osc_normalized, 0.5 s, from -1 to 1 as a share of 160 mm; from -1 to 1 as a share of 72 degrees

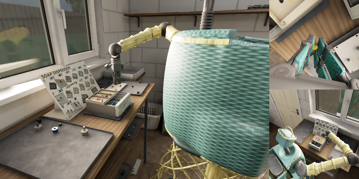R 626 -76 1030, 0 -1 -100, 81 -58 1, 11. Base. Camera -110 729 1397, 54 -76 -37, -81 -58 -1

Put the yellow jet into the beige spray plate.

[-0.205, 0.607, 0.053, 0.002, -0.001, -0.445, 0.99, 0.000, 0.000, 0.000]
